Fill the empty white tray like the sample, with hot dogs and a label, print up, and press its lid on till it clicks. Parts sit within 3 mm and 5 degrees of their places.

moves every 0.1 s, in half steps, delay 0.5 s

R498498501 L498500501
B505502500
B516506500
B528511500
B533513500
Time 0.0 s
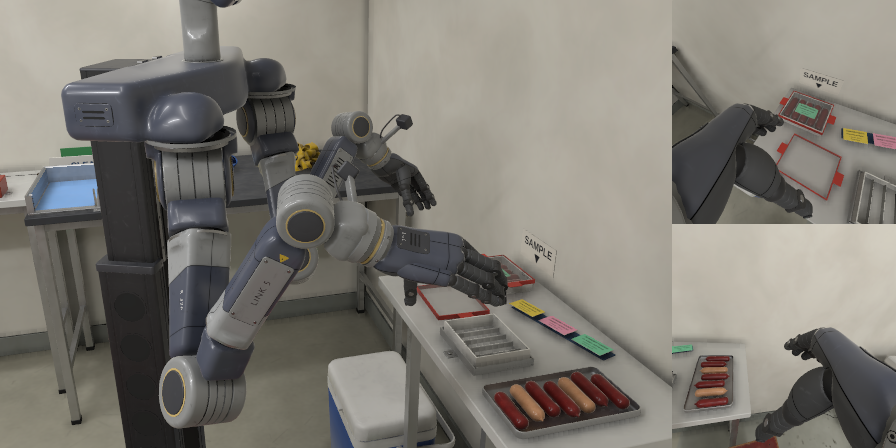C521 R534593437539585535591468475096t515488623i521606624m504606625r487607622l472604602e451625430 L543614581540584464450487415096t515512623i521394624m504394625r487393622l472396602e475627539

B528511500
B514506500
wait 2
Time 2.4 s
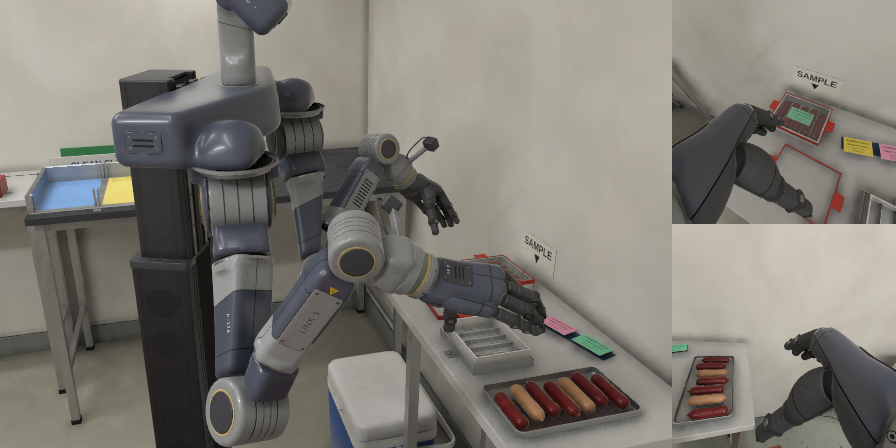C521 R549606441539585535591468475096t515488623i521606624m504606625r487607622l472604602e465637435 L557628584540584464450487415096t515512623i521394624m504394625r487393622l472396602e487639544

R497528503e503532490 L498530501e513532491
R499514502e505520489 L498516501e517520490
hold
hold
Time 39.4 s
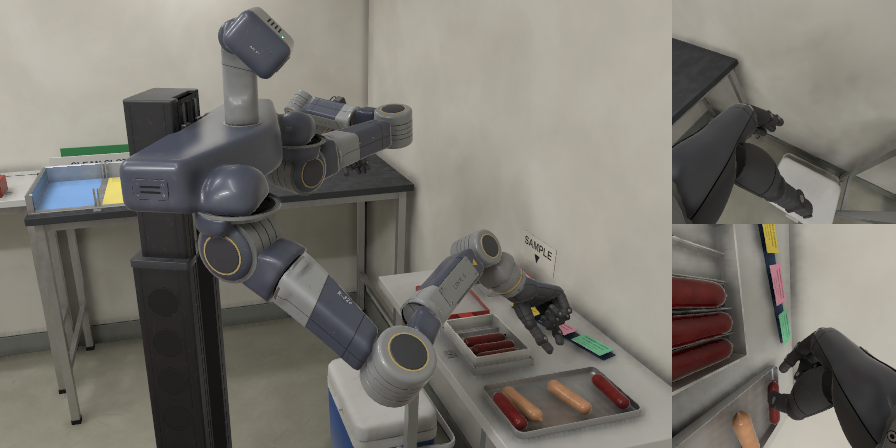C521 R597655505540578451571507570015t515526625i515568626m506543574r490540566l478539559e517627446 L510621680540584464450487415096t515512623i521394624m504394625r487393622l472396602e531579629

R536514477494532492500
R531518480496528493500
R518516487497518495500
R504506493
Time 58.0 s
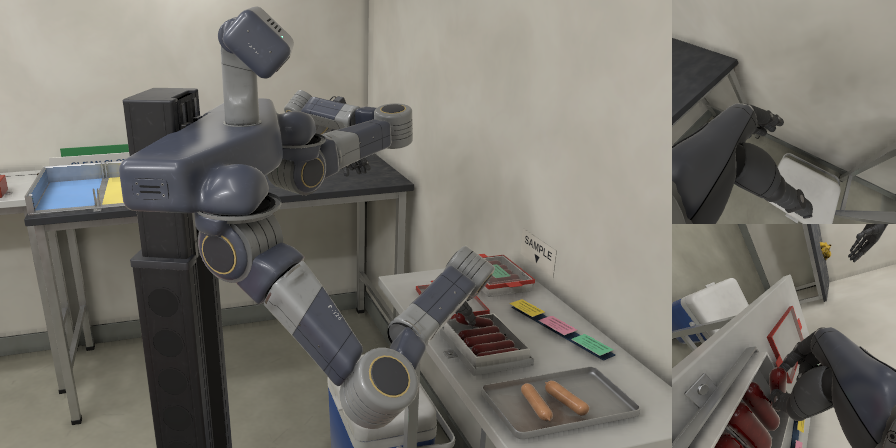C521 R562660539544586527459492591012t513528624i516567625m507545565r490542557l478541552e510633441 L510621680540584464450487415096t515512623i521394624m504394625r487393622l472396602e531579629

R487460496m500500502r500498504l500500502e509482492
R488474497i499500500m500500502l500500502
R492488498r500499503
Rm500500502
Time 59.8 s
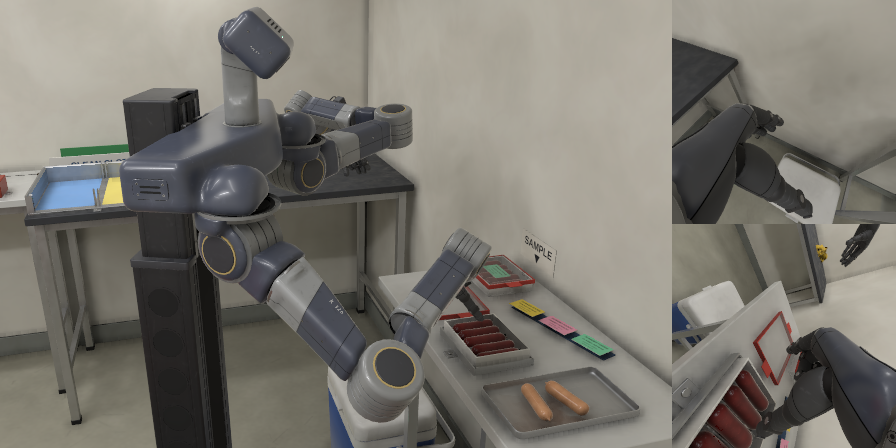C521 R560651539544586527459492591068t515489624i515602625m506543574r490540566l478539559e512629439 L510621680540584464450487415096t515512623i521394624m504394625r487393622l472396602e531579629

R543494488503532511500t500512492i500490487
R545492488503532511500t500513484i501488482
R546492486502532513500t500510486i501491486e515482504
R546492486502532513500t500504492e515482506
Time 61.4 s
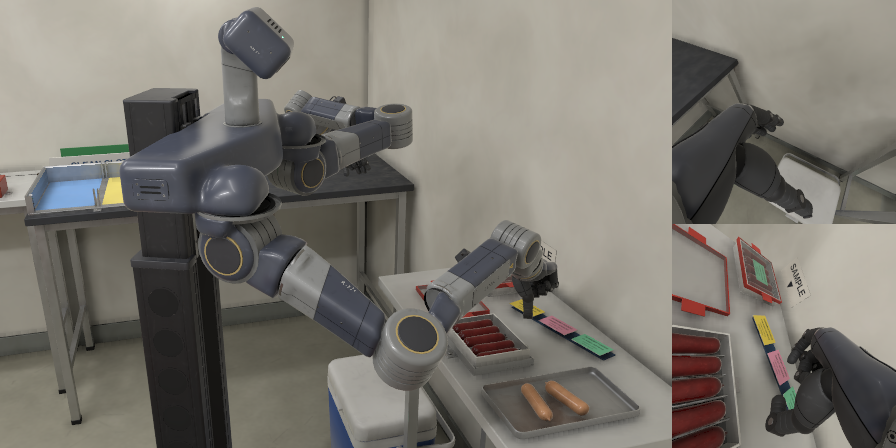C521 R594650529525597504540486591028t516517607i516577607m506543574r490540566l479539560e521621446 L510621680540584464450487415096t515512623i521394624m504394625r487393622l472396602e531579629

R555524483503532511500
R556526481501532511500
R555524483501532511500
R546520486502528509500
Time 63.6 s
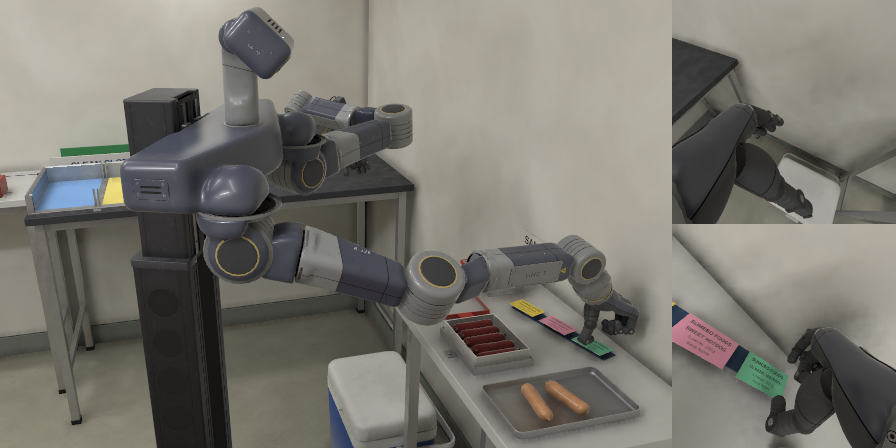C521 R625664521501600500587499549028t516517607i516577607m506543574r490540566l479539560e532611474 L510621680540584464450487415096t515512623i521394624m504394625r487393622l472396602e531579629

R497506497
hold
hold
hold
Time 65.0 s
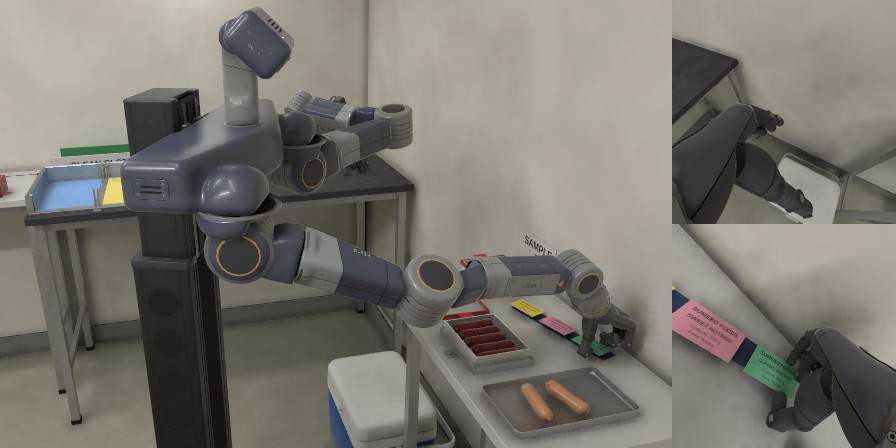C521 R625670521501600500587499549022t516521607i517573608m506543574r490540566l479539560e531613476 L510621680540584464450487415096t515512623i521394624m504394625r487393622l472396602e531579629

Rm500500499
Rm500500499
Rt500501500i500498500
R497496497
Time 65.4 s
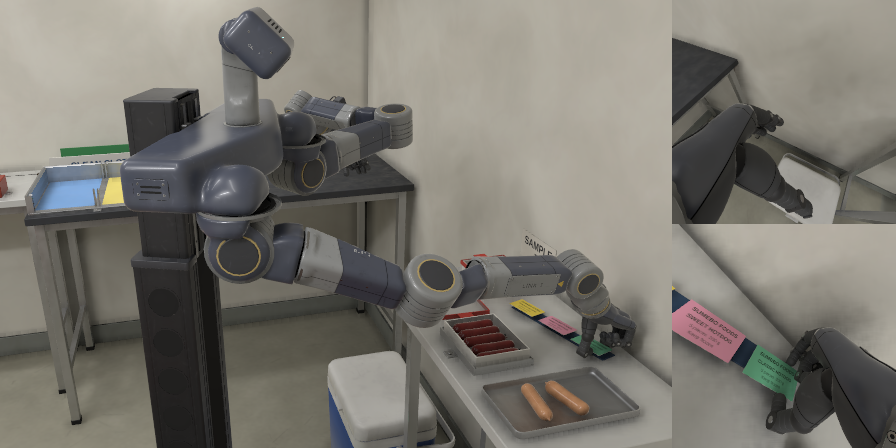C521 R625670521501600500587499549023t516520606i517572607m506543572r490540565l478539558e531613476 L510621680540584464450487415096t515512623i521394624m504394625r487393622l472396602e531579629

Rr500501499
R496494499t500501500i500498500
R496494499i500498500
R497492497
R497484497t500502500i500498500
R496464499
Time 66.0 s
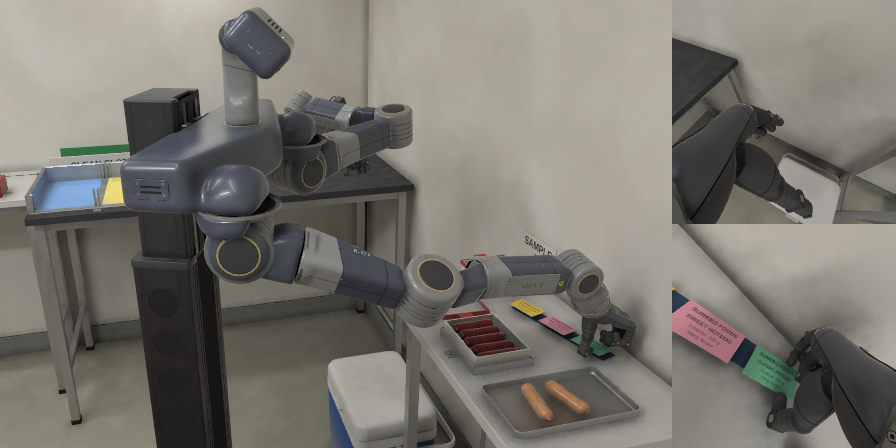C521 R625670521501600500587499549022t516521607i517572607m507543570r490540563l478539557e531613476 L510621680540584464450487415096t515512623i521394624m504394625r487393622l472396602e531579629

R492446498t501502499e506476481
R481436501500502500500i500498499
R463440500500504500500
R439460501500508500500
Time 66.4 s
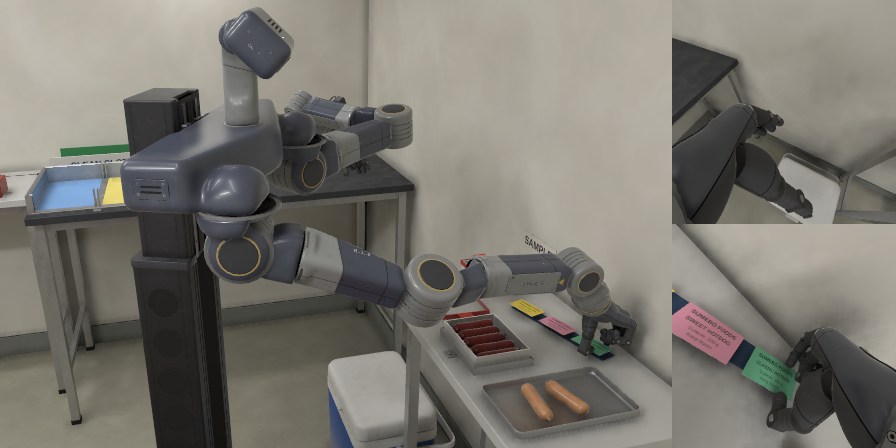C521 R625669521501600500587499549021t516521607i517570608m507543570r490541562l478539557e531612476 L510621680540584464450487415096t515512623i521394624m504394625r487393622l472396602e531579629

R420484502500512500500
R405496504500514500500
R397498503502516501500e476520441
R391500504501516502500e475516449
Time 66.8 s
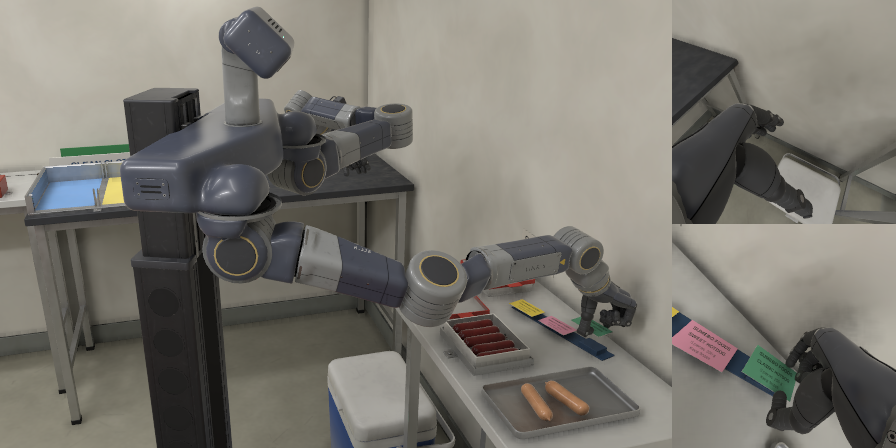C521 R623657521501600500588499548020t517522606i517571608m507543570r490541562l478539557e532609470 L510621680540584464450487415096t515512623i521394624m504394625r487393622l472396602e531579629

R388500505499516502500e476520462
R392508506499514502500e477526472
R398522506499512502500e477530479
R416530503499510502500e481526486
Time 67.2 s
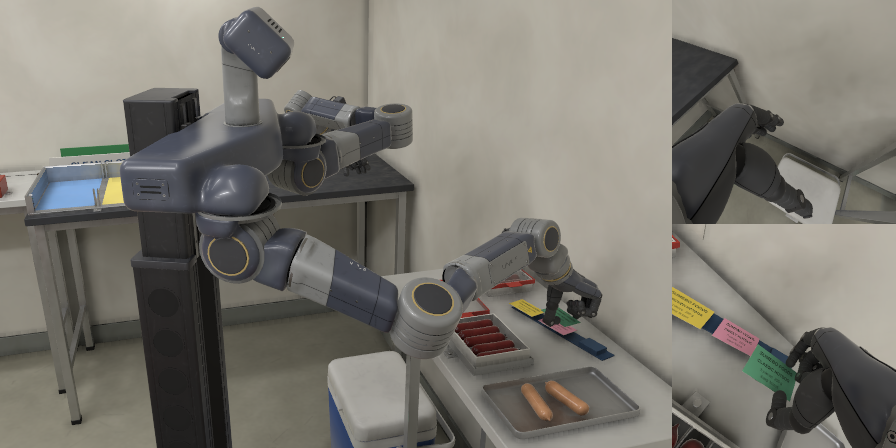C521 R602654521502600500593498537020t517522606i517571608m507543570r490541562l478539557e526614451 L510621680540584464450487415096t515512623i521394624m504394625r487393622l472396602e530579629

R443530502499506502500
R468522501
R487510500
R496502499500500500500
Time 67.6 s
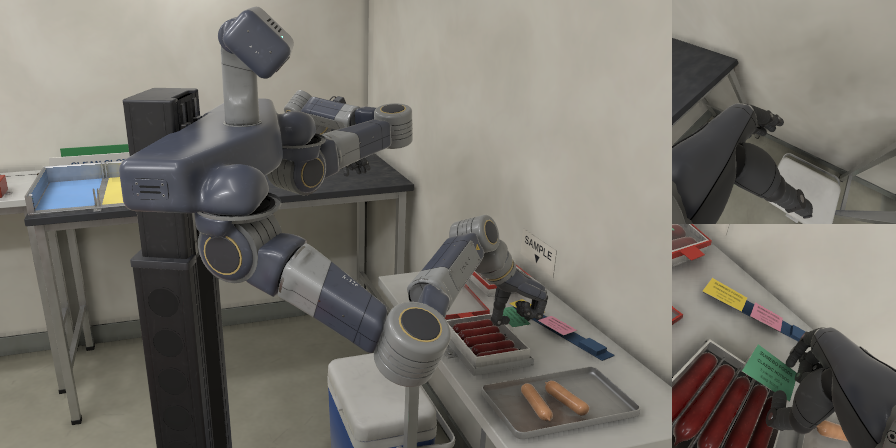C521 R581655522502600500596499528020t517522606i517571608m507543570r490541562l478539557e522618445 L510621680540584464450487415096t515512623i521394624m504394625r487393622l472396602e531579629

hold
hold
hold
hold
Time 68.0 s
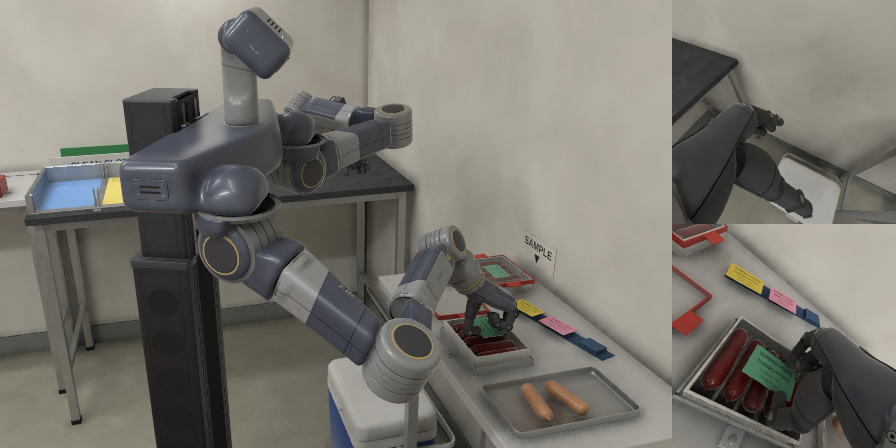C521 R571661523501600500597499524020t517522606i517571608m507543570r490541562l478539557e518623442 L510621680540584464450487415096t515512623i521394624m504394625r487393622l472396602e531579629

hold
R501498498
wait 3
R497510497501498498500
R497520497501494496500
R498522499
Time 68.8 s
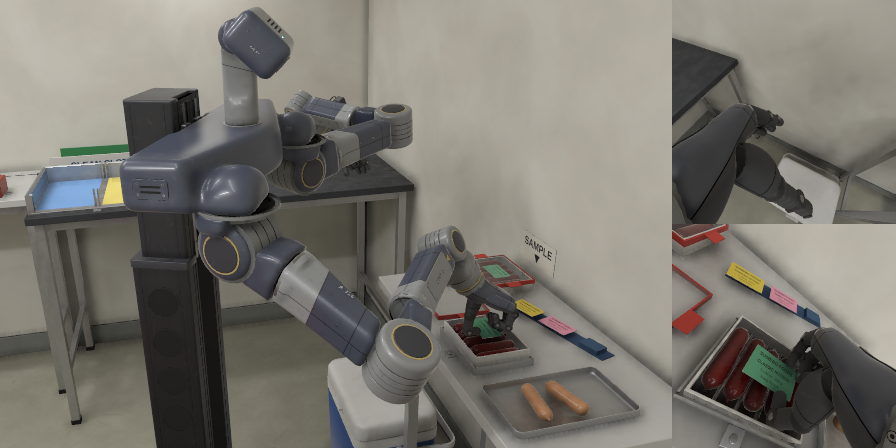C521 R571661523501600500597499524020t517522606i517571608m507543570r490541562l478539557e518623442 L510621680540584464450487415096t515512623i521394624m504394625r487393622l472396602e531579629

R498516499
hold
R497502497
hold
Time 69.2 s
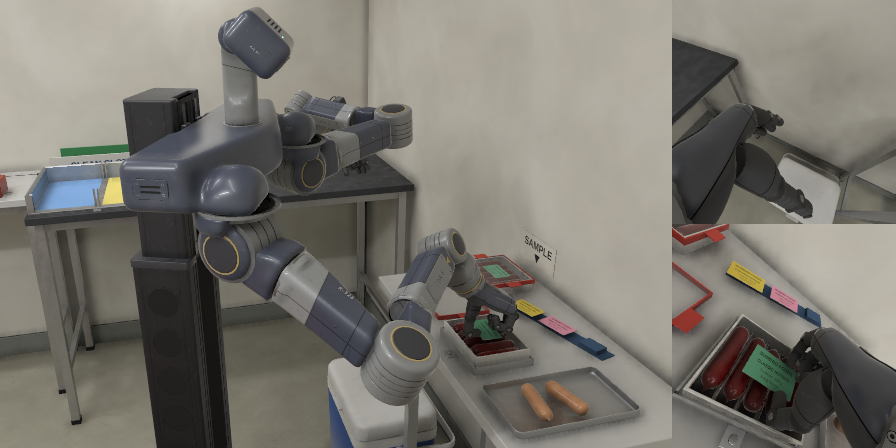C521 R571663522502600500597498525020t517522606i517571608m507543570r490541562l478539557e518623442 L510621680540584464450487415096t515512623i521394624m504394625r487393622l472396602e531579629

hold
Ri500498500
R498504499t500499500i500499500
Rt500498500i500501500
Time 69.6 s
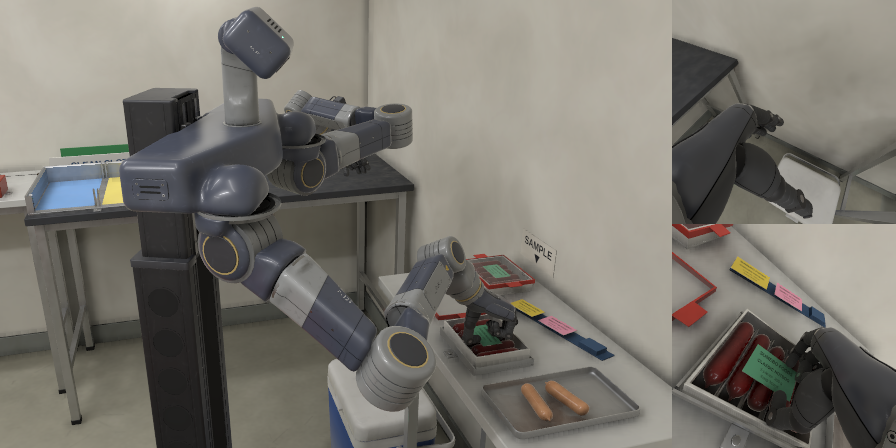C521 R571665523502600500596498526020t517522606i517571608m507543570r490541562l478539557e516626442 L510621680540584464450487415096t515512623i521394624m504394625r487393622l472396602e531579629

Rt500497500i500503500
Rt499495500i499505500
hold
R494494498t499495501
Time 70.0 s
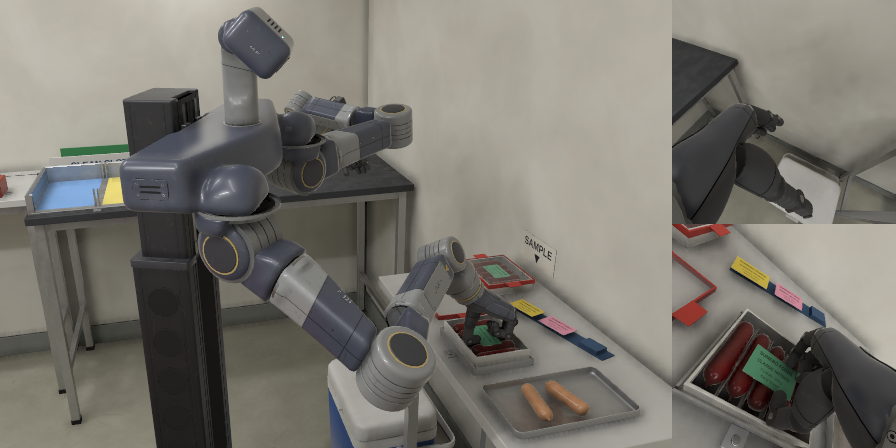C521 R571665523502600500596498526020t517522606i517571608m507543570r490541562l478539557e516626442 L510621680540584464450487415096t515512623i521394624m504394625r487393622l472396602e531579629

R494486498t500495501i500501500
R497482497t500495501
R499480498t500499500m500500502r500500502l500500501
R498486499t500501500m500500503l500500502
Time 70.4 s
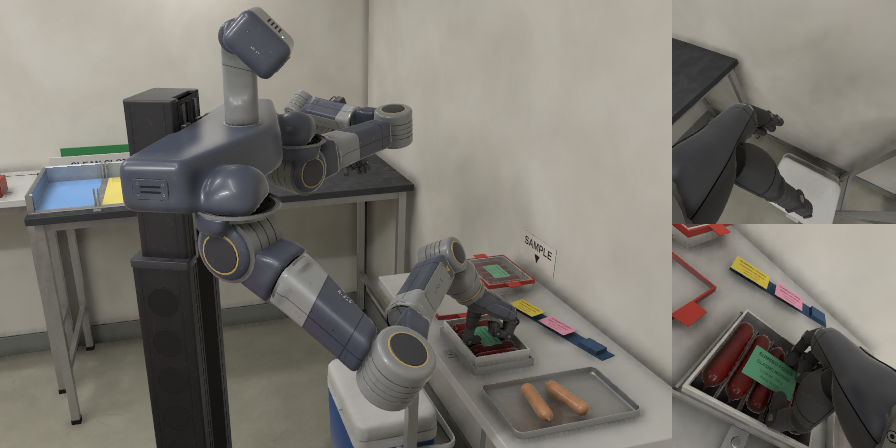C521 R571666523502600500596498526023t517521606i516575608m507543570r490541562l478539557e516626442 L510621680540584464450487415096t515512623i521394624m504394625r487393622l472396602e531579629

Rt500502499r500500502
Rm500500502r500500502l501500502
hold
R499496498r500499501
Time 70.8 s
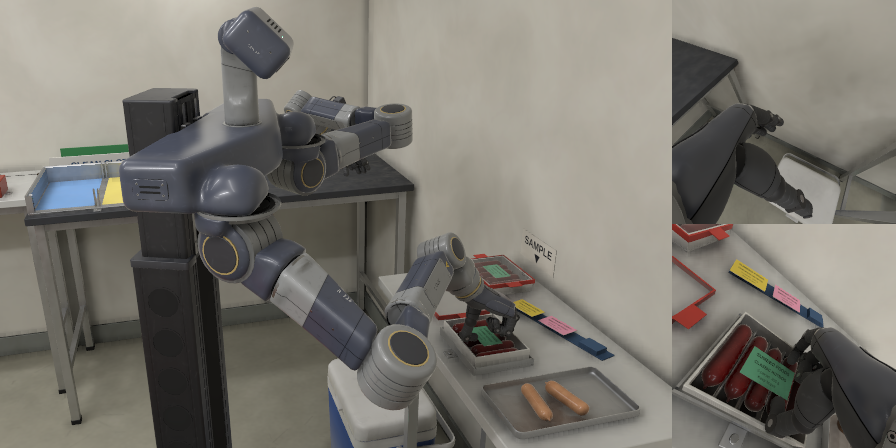C521 R571663522502600500596498526029t516515607i516576608m507543570r490541562l478539557e517625442 L510621680540584464450487415096t515512623i521394624m504394625r487393622l472396602e531579629

R498480499
R496462505e515478504
R492462535500502500500e529474529
R489470568e539478559
R486484590500502500500e542484579
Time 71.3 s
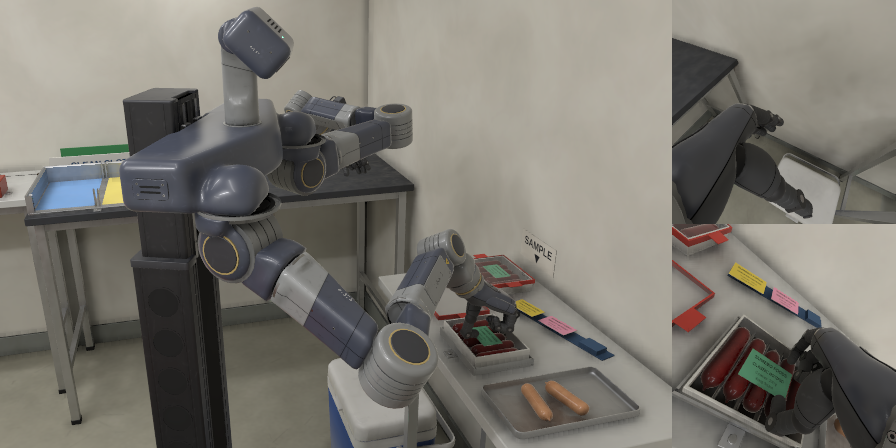C521 R571662523503600500596497526027t516517606i516576608m507543574r490541565l479539559e517624442 L510621680540584464450487415096t515512623i521394624m504394625r487393622l472396602e531579629

R484496597500504500500e537488588
R484500599500504500500e529490592
R482498599e522488596
R482498599500502500500e515486598
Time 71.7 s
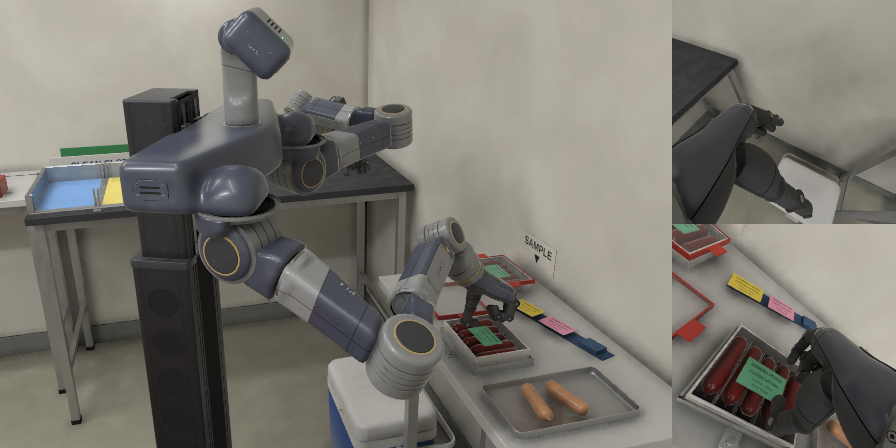C521 R570656526502600501597497526027t516517606i516576608m506543574r490540566l479539560e520621444 L510621680540584464450487415096t515512623i521394624m504394625r487393622l472396602e531579629

R484500597500504500500e509484598
R486510592
R484520583502502501500
R489524559
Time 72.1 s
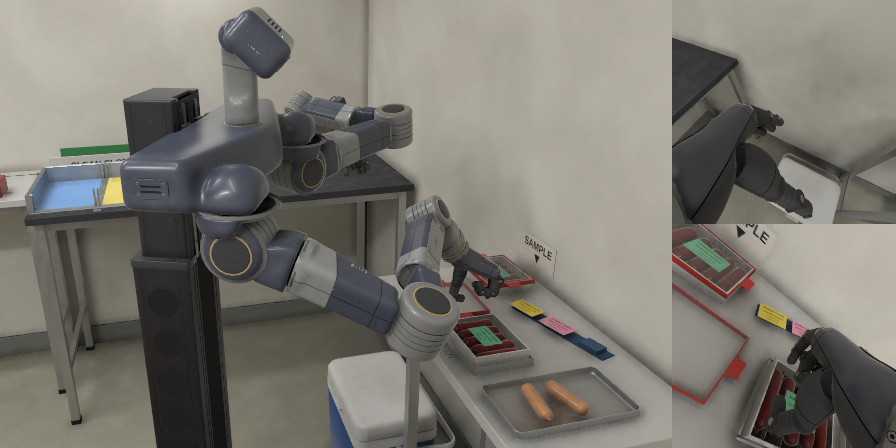C521 R567654550502600500597498523027t516517606i516576608m506543574r490540566l479539560e529617469 L510622680540584464450487415096t515512623i521394624m504394625r487393622l472396602e531579629

R492522535
R496512513
R498504501
hold
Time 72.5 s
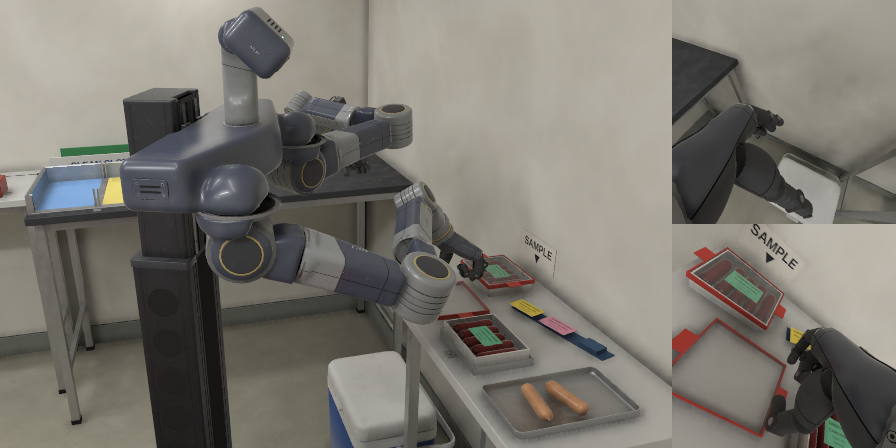C521 R563656571501600499598499521027t516517606i516576608m506543574r490540566l479539560e529615489 L510622680540584464450487415096t515512623i521394624m504394625r487393622l472396602e531579629

hold
hold
Rt500496505i499507503m499501505r500500501
R496498499500502500500t501483512i500524506m498512524r499500512l500499505
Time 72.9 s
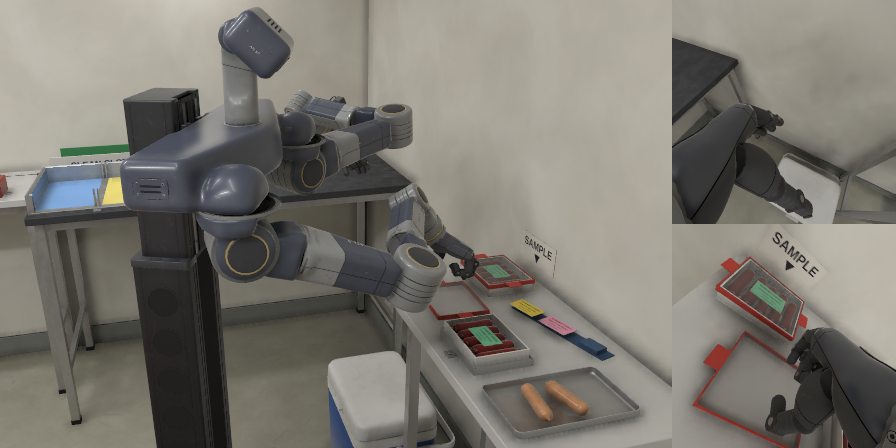C521 R562660578501600500598499521027t516517606i516576608m506543574r490540566l479539560e528616494 L510621680540584464450487415096t515512623i521394624m504394625r487393622l472396602e531579629

Rt501467511i503542502m497546539r497523541l499506528
Rt499457498i505540496m498577528r496566545l494538544
Rt498464488i505524494m500572506r497582524l491579522
Rt497480488i503512495r500560499l492574496
Rt499493493r502526492
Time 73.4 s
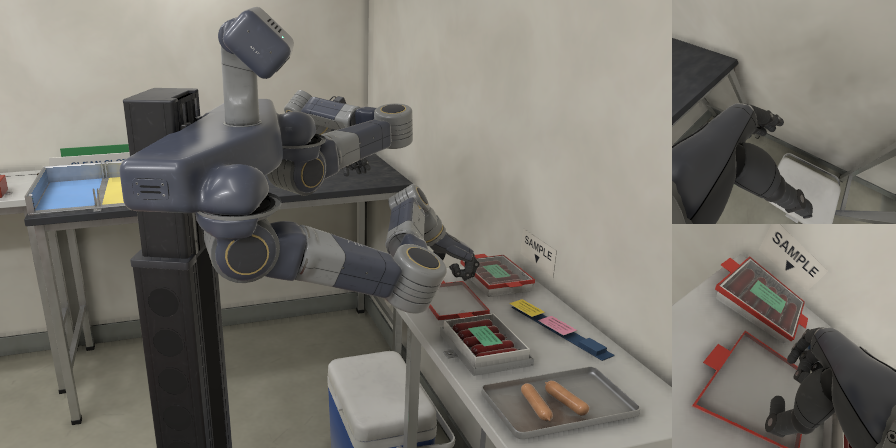C521 R562660578501600500598499521033t516515610i515581610m506544578r490540567l479539560e528616494 L510621680540584464450487415096t515512623i521394624m504394625r487393622l472396602e531579629

Rr501512493l500513489
R499502498t500504503i500497503m500497503r500499502l502498502
R499512498t500510508i500492507m500492507r500499502l501499501
R499524498t500502502i500499500m500500501r500497503l500499501
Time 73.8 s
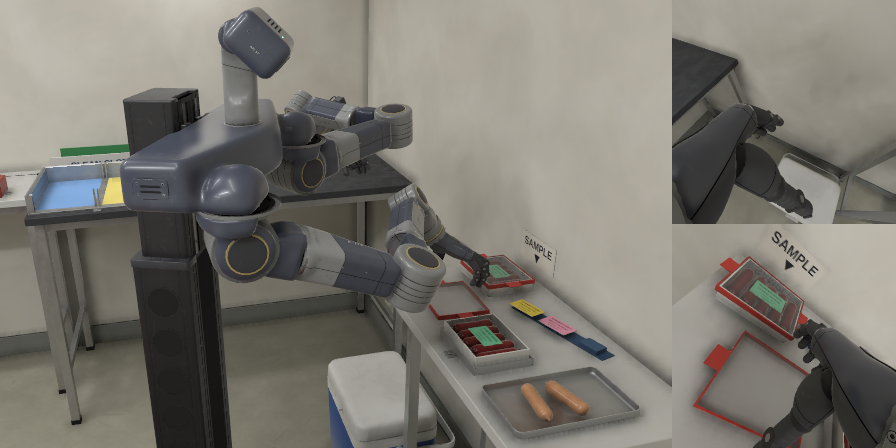C521 R562660579501600500598499520096t516467610i520626609m504623612r486612614l472598603e528616494 L510621680540584464450487415096t515512623i521394624m504394625r487393622l472396602e531579629

R498530499t500500501i500498502m500498502r500498502l500498502e496510501
R498530499t500502502i500496504m500495504r500496503l501497503e498506501
R497524497i500496503m500495504r500496503
R497518497t500504502i500495503m500496503
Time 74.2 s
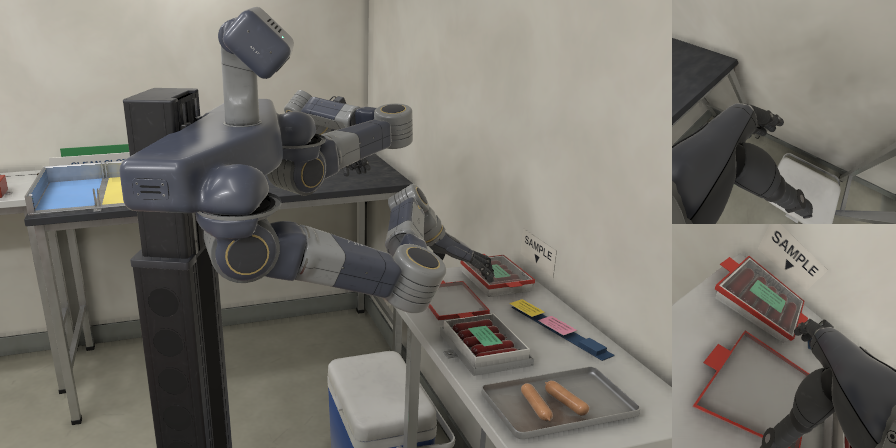C521 R562661578501600500598499520096t515468610i521626611m504626612r488625609l471619590e528616494 L510621680540584464450487415096t515512623i521394624m504394625r487393622l472396602e531579629

R499514498t500501500i500498501m500499500
R498512499t500499499i500498501
R498508499t500501501i500501500
Rt500499500i500501500m500499501
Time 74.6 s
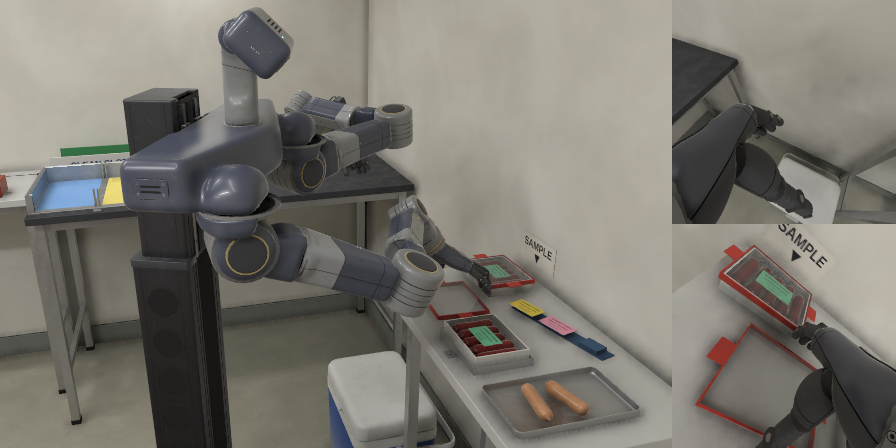C521 R562667579501600500598499520096t515470613i521623614m504623615r488622612l472617592e527618494 L510621680540584464450487415096t515512623i521394624m504394625r487393622l472396602e531579629

hold
Rt500501500i500499501
Rt500502501i500497501r500495504l500495504
Rt500507504i500494503m500498501r500494504l500494505
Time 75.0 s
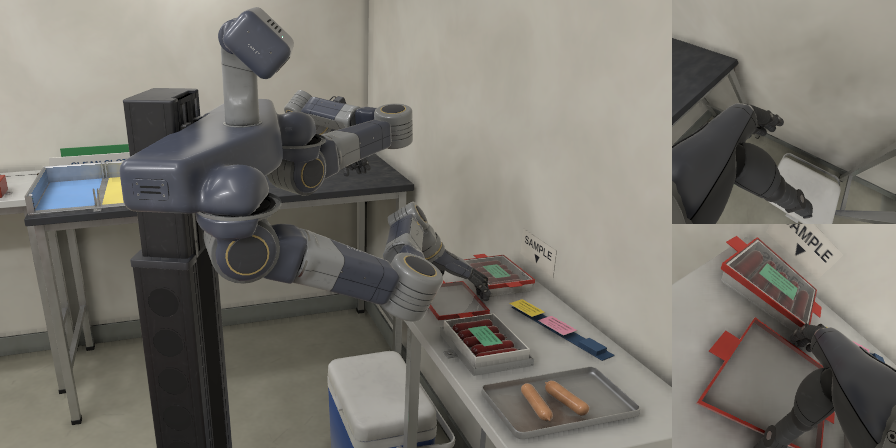C521 R562670579501600500598499520096t515472613i521619615m504621616r488620613l472617592e527620494 L510621680540584464450487415096t515512623i521394624m504394625r487393622l472396602e531579629

Rt500512506i500492504m500496502l500495504
Rt500514506i500492504m500495502
Rt500512505m500495502r500498501l500499501
R499496498t501511504i500494503m500496502r500497502l500498502
R499490498t501511503i500492503m500496502
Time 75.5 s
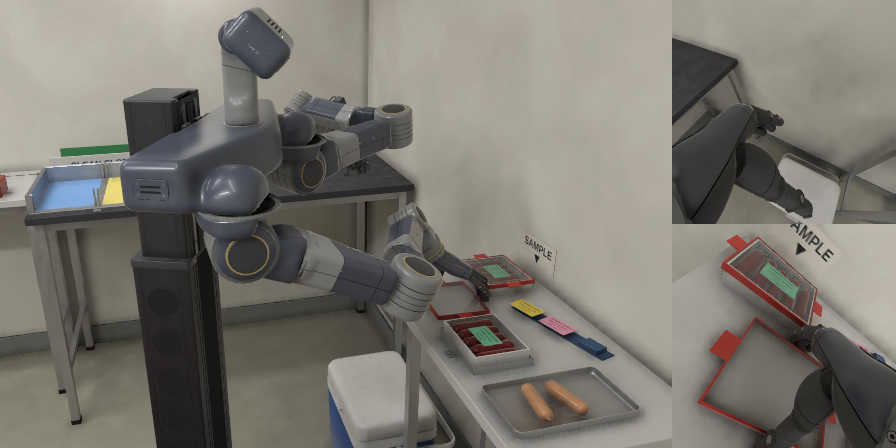C521 R562671578501600500598499520096t515474615i521618616m504620617r488618616l472614595e527620494 L510621680540584464450487415096t515512623i521394624m504394625r487393622l472396602e531579629

R499472498t500511504i500491504m500496502r500497501l500497502
R499452498t499512504i500490504r500496501l500497502
R498438491500498500500
R500438479t499515504i500490504m500496502r500498501l500498501e513472483
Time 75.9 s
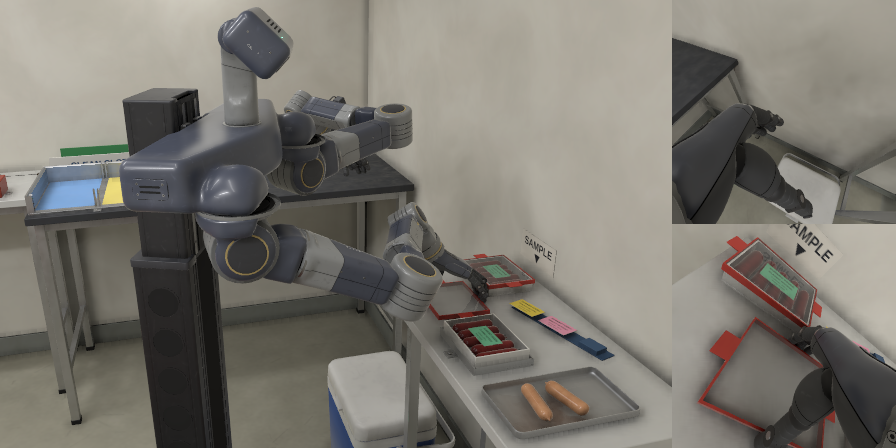C521 R562670579501600500598499520096t515480619i521614619m504616619r488614617l472611598e527620494 L510621680540584464450487415096t515512623i521394624m504394625r487393622l472396602e531579629

R506458445e513488450
R511482412500498500500e509504419
R513494398e503512405
R512498395500498500500t499512503i499488504r500496501e495514403
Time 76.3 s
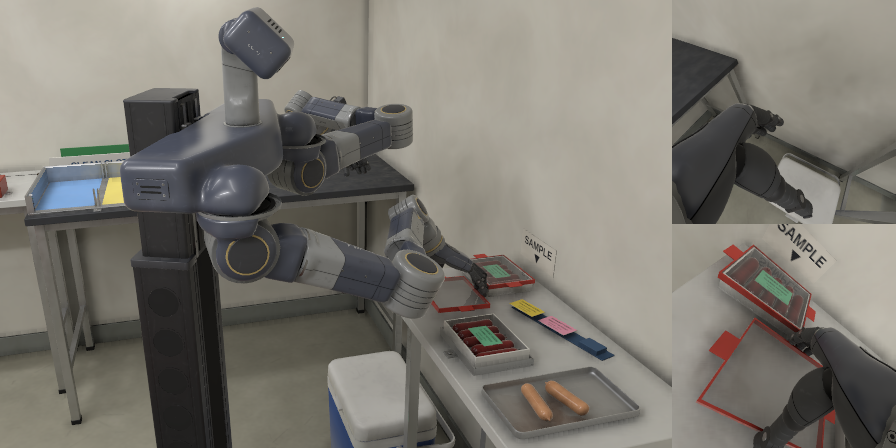C521 R562663578501600500598499520096t515481619i521613620m504613620r488613618l472607600e528617493 L510621680540584464450487415096t515512623i521394624m504394625r487393622l472396602e531579629

R510500395500496500500e486516404
R511498397e479514408
R513502400498498499500e473512413
R511506405498498499500e469510420
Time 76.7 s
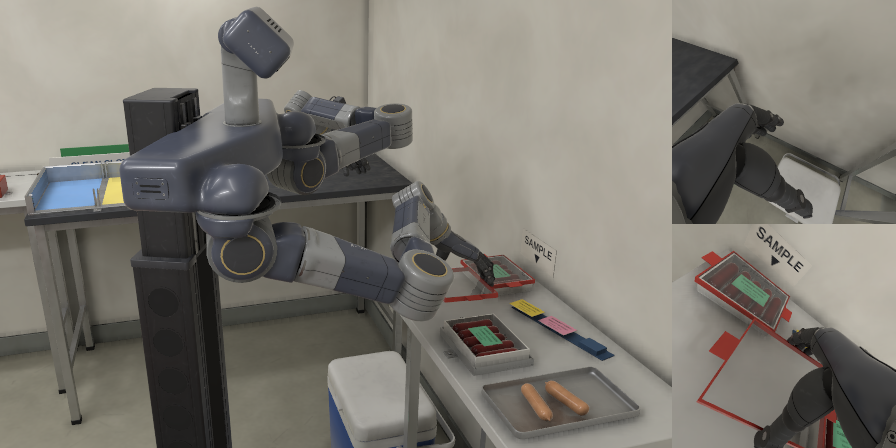C521 R564655567501600500598499522096t515482620i521614620m504614621r488614618l472605601e530615483 L510621680540584464450487415096t515512623i521394624m504394625r487393622l472396602e531579629

R507510427e472510440
R503512453
R502508478
hold
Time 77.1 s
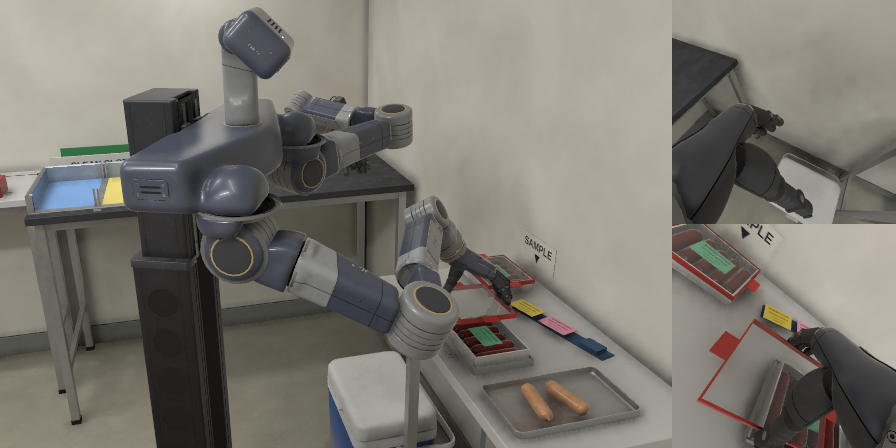C521 R567655544501600501597499523096t516482620i521613620m504614621r488613618l472605601e527619460 L510621680540584464450487415096t515512623i521394624m504394625r487393622l472396602e531579629

Rt497512503
hold
hold
R497508497504498499500
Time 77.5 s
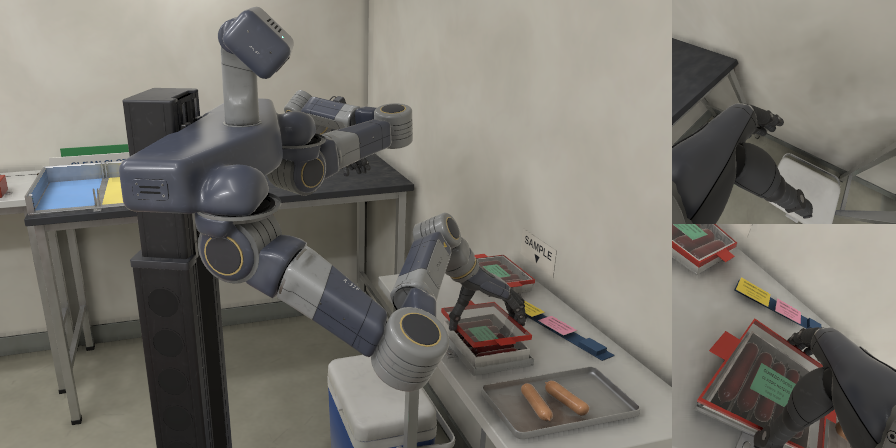C521 R569657528501600500597499524096t516482620i521613620m504614621r487613618l472605601e521621446 L510621680540584464450487415096t515512623i521394624m504394625r487393622l472396602e531579629

R497516497509496498500
R497516497
R499512498502500499500
R498512499
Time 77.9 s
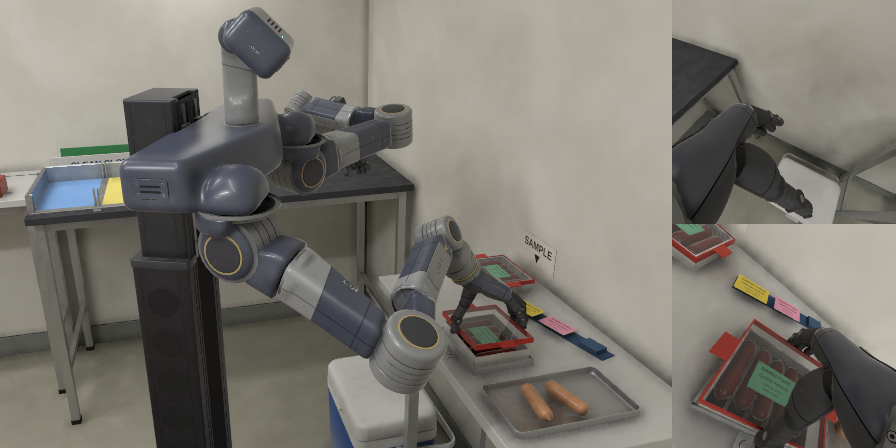C521 R570658527501600500597499524096t515482620i521613620m504614621r487613618l472605601e521621446 L510621680540584464450487415096t515512623i521394624m504394625r487393622l472396602e531579629

R498510499
R498506499
Rt499511503r501495502
hold
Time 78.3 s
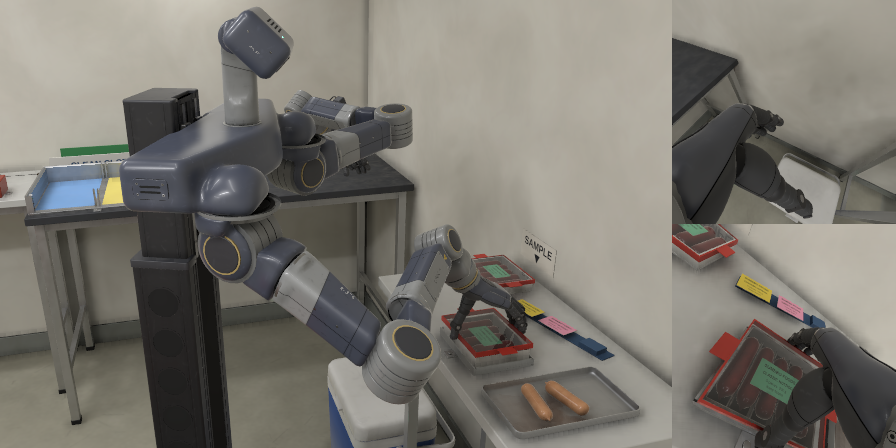C521 R570661527502600504596497526096t514482620i521613620m504614621r487613618l472605601e518624444 L510621680540584464450487415096t515512623i521394624m504394625r487393622l472396602e531579629

hold
Rt499506501i500494502m500498500r500498501
Rt499500500i500501500m500501500r500500499
R497498497t500498499i500502499m500502499r500502499l500502499
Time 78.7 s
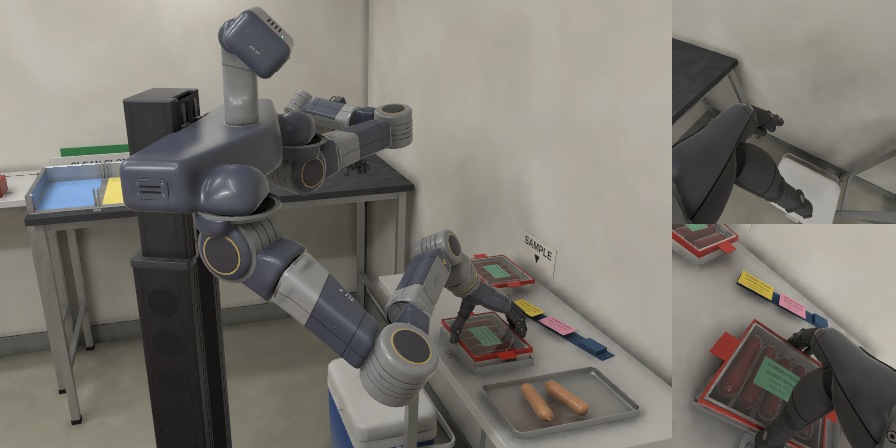C521 R570663527502600504597497526096t514482620i521613620m504614621r487613618l472605601e518626444 L510621680540584464450487415096t515512623i521394624m504394625r487393622l472396602e531579629

Rt499497498i500502498m500502498r500503498l500503498
Rm500502498
Rt500499499m500501499
R498494499l500503498
R498484499t501499500l500505497
R498476499
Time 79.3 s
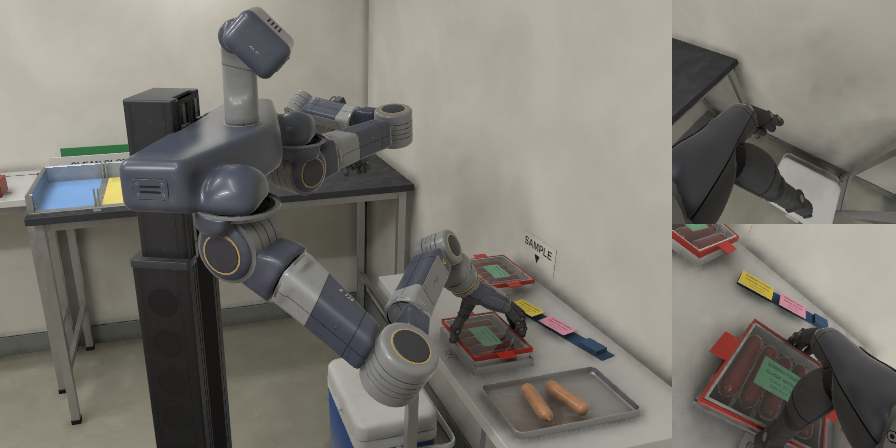C521 R570663527502600504597497526096t515480619i521616619m504615620r488615617l472607601e518626444 L510621680540584464450487415096t515512623i521394624m504394625r487393622l472396602e531579629

R498476499l500503498
R498482499i500499501e508486500
hold
hold
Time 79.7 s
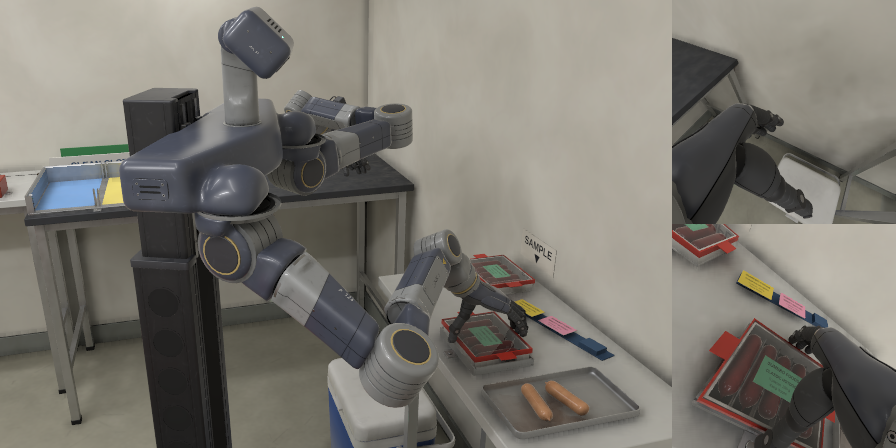C521 R570663527502600504597497526096t514479617i521617618m504617619r488617616l472609599e518626444 L510621680540584464450487415096t515512623i521394624m504394625r487393622l472396602e531579629

hold
Rt500508504i500491505m500492505r500491505l500492506
Rt500512506i500487506m500488506r500487506l500489508
Ri500488505m500488505r500487504l500490507
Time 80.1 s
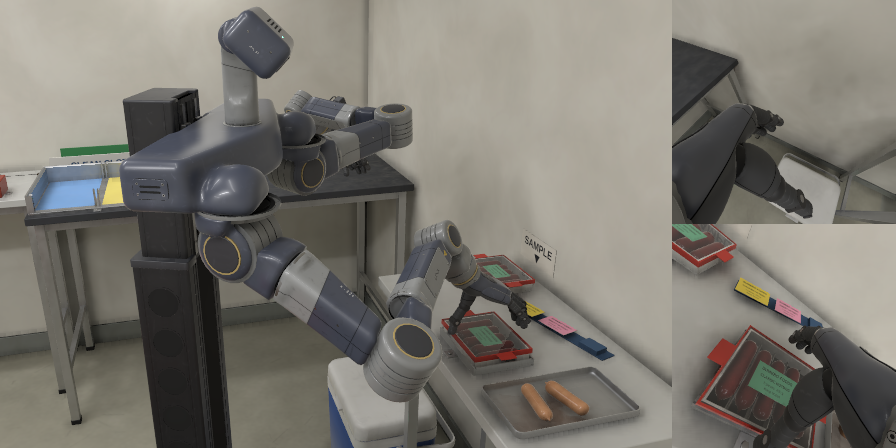C521 R570658527502600504597497526096t515478617i521616618m504617619r488617616l472614595e519623444 L510621680540584464450487415096t515512623i521394624m504394625r487393622l472396602e531579629

Rt500508503i500496502m500496502r500496501
R498498499t500502501i500499501m500496501r500498500
Rt500501500i500498500
Ri500498501
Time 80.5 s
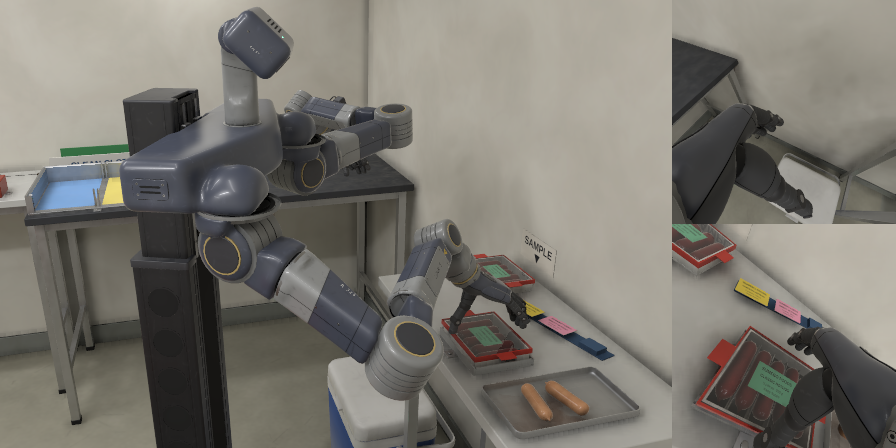C521 R570658527502600504597497526096t515482620i521611621m504612622r488612619l471609599e519623444 L510621680540584464450487415096t515512623i521394624m504394625r487393622l472396602e531579629

Rt500501500
R499502498
R499508498
R498512499
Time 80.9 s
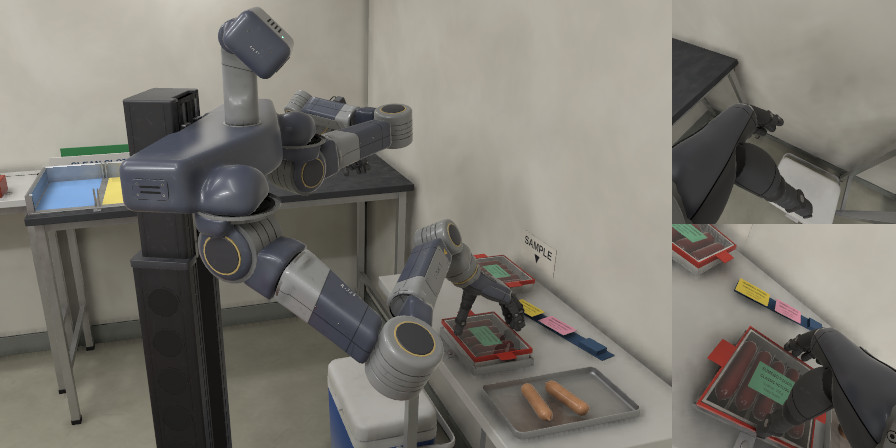C521 R570658528502600504597497526096t515490624i521604625m504603625r488603621l472602604e519623444 L510621680540584464450487415096t515512623i521394624m504394625r487393622l472396602e531579629

R498512499
R496516499t500501501
R498520499
R498526499
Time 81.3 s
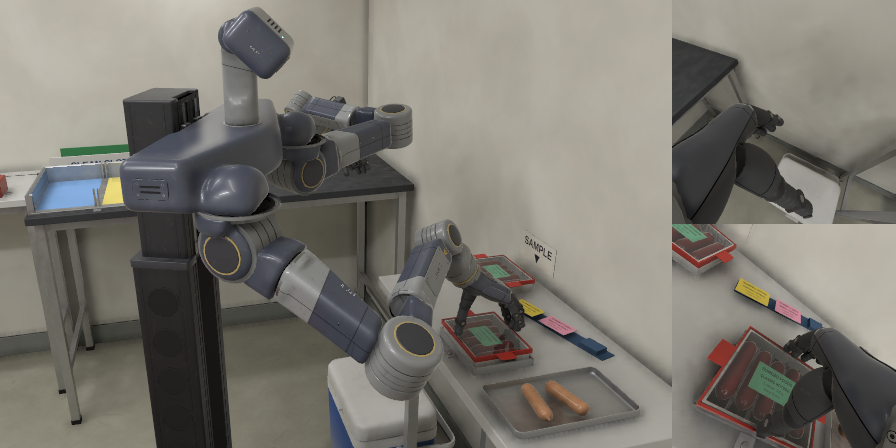C521 R570658527502600504597497526096t515491624i521602625m504602626r488603621l472602604e519623444 L510621680540584464450487415096t515512623i521394624m504394625r487393622l472396602e531579629

R496530499t501503501
R494532498m501502500
hold
Ri500498501m501500501
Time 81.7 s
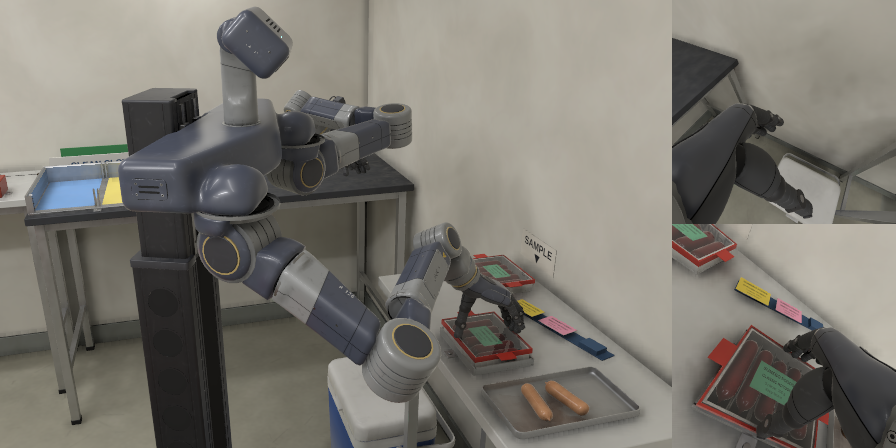C521 R570659528503600504597496526096t515490624i521602625m504601625r488603621l472602604e519624444 L510621680540584464450487415096t515512623i521394624m504394625r487393622l472396602e531579629

Rt501511503i500494502m500497502
Rt501518504i500491502m500496502
R495522496t501515503i500495501m501497501
R495504496t501506502i500503499m501501501r500503500l500502499
